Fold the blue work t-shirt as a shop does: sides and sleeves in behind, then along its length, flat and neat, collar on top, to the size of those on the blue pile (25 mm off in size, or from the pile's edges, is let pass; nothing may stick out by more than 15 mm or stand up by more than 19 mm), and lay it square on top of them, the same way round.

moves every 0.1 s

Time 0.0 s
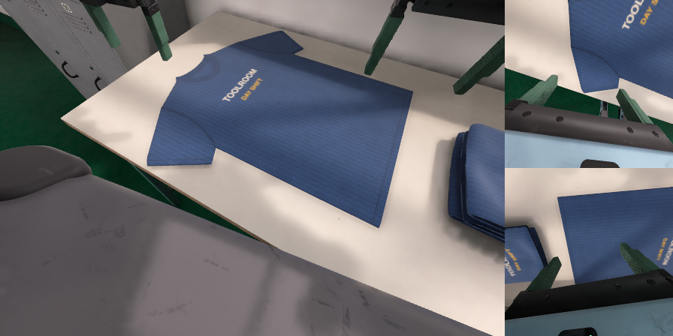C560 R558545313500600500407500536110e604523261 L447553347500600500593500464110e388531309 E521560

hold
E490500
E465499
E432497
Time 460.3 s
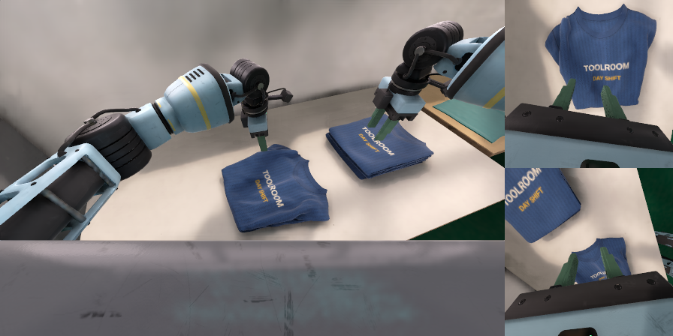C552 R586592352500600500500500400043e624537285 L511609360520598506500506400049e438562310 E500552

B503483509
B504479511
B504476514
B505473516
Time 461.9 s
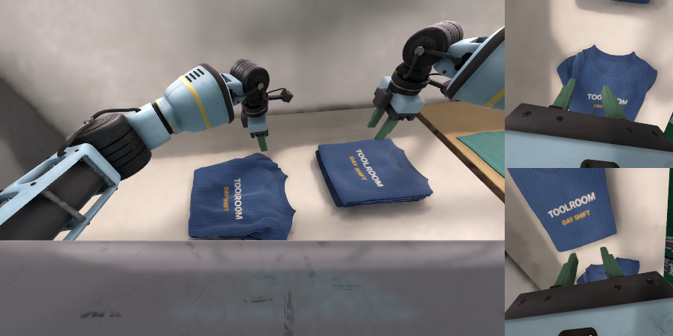C552 R585592352500600500500500400043e622537284 L511609360519598506500506400049e437561309 E500552

B506468518
R499499500 B506470517
B505473515
B504476513
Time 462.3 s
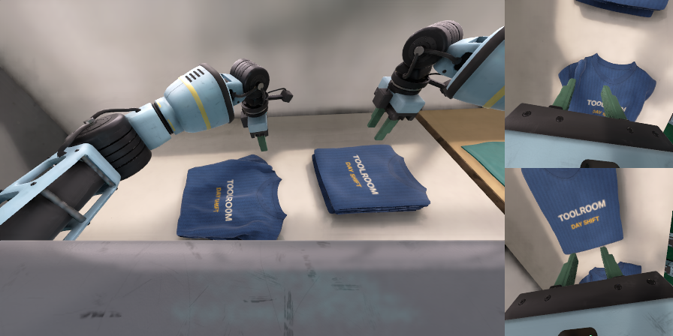C552 R585592352500600500500500400043e622537285 L510609360519598506500506400049e437561309 E500552

B504480511
B503483510
B502487508
B502491505
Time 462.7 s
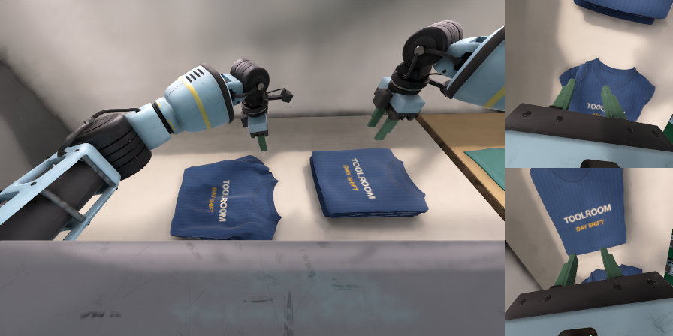C552 R585592352500600500500500400043e623537285 L510609360519598506500506400049e438561309 E500552

B501495502
hold
hold
hold
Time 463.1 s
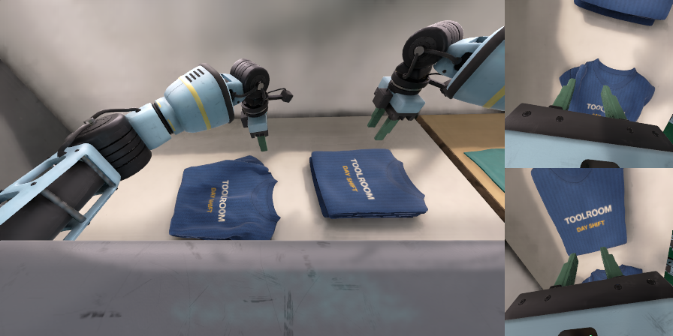C552 R585592352500600500500500400043e624537286 L511609360519598506500506400049e439562310 E500552

B501496496
B502488488
B503480479
B504474472
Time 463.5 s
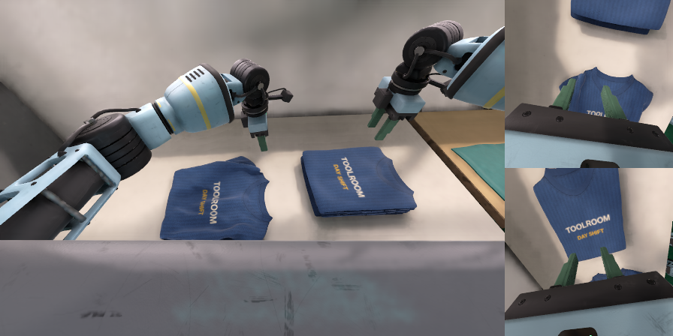C552 R586591352500600500500500400043e622537286 L511609360520598506500506400049e437561309 E500552

B505471468
B505473469
B504477475
B502484483
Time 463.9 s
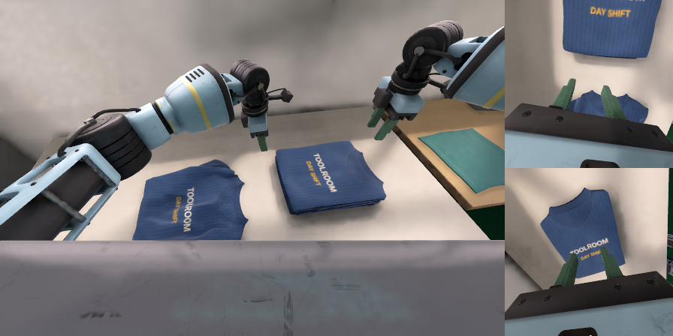C552 R585592352500600500500500400043e622537286 L510609360519598506500506400049e437561309 E500552

B501493492
hold
hold
hold
